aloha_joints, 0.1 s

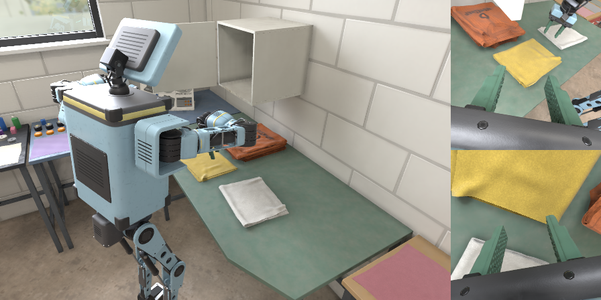R joints 89 21 -98 99 -113 82 -26, 451 -71 128, 19 -8 -98, 94 30 16, 50. L joints 68 87 -67 86 -21 71 -91, 419 437 321, 29 -88 -36, -95 -32 1, 50. Torso joints 512. Base. Camera -530 -928 950, 67 53 -52, 62 -79 -1
[1.191, 1.517, -1.175, 1.496, -0.361, 1.245, -1.593, 0.46, 1.547, 0.373, -1.713, 1.722, -1.978, 1.436, -0.454, 0.45, 0.512, 0.000, 0.000, 0.000]

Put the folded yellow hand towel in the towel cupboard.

[1.108, 1.562, -1.223, 1.623, -0.321, 1.073, -1.668, 0.46, 1.561, 0.347, -1.720, 1.638, -1.946, 1.413, -0.636, 0.45, 0.512, 0.000, 0.000, 0.000]
